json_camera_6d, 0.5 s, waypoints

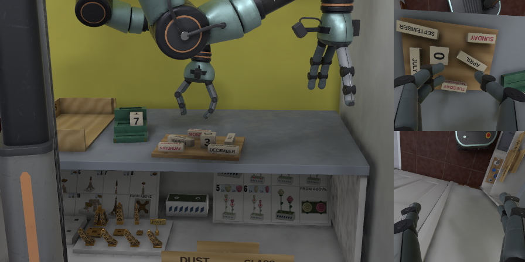R 262 -81 1065, 1 96 28, -20 -28 94, 126, tips 0 -75 146, 12 74 147, -12 74 147. L -4 -57 1614, -10 98 17, -99 -12 10, 49, tips 0 34 145, 12 -32 146, -12 -32 146. Base. Camera 519, -1 -96 -29
{"right": {"position": [0.262, -0.081, 1.065], "rotation": [-0.980, 0.069, -0.187, -0.199, -0.277, 0.940], "gripper": 0.126, "thumb": [0.000, -0.075, 0.146], "index": [0.012, 0.074, 0.147], "middle": [-0.012, 0.074, 0.147]}, "left": {"position": [-0.004, -0.057, 1.614], "rotation": [-0.120, 0.155, -0.981, -0.987, -0.121, 0.102], "gripper": 0.049, "thumb": [0.000, 0.034, 0.145], "index": [0.012, -0.032, 0.146], "middle": [-0.012, -0.032, 0.146]}, "base": [0.000, 0.000, 0.000]}

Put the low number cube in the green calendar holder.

{"right": {"position": [0.262, -0.080, 1.065], "rotation": [-0.980, 0.069, -0.187, -0.199, -0.278, 0.940], "gripper": 0.126, "thumb": [0.000, -0.075, 0.146], "index": [0.012, 0.074, 0.147], "middle": [-0.012, 0.074, 0.147]}, "left": {"position": [0.034, -0.036, 1.592], "rotation": [-0.164, 0.115, -0.980, -0.979, -0.138, 0.148], "gripper": 0.049, "thumb": [0.000, 0.034, 0.145], "index": [0.012, -0.032, 0.146], "middle": [-0.012, -0.032, 0.146]}, "base": [0.000, 0.000, 0.000]}
